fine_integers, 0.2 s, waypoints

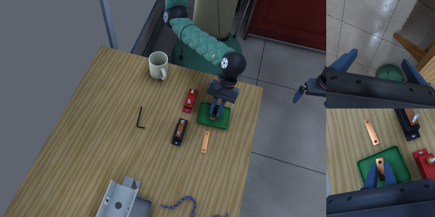R 896 -10 37, 52 -16 -84, -30 -95 0, 17. L 813 356 64, 0 0 -100, 0 -100 0, 110. Camera 1459 -139 1019, -49 -7 -87, -13 99 0
89647,-969,3681,28991,-4496,8584,1674,81278,35640,6380,31402,-18,-33,11000

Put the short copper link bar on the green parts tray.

89623,-958,3319,28988,-4494,8588,0,81272,35629,6386,31410,-17,-18,11000
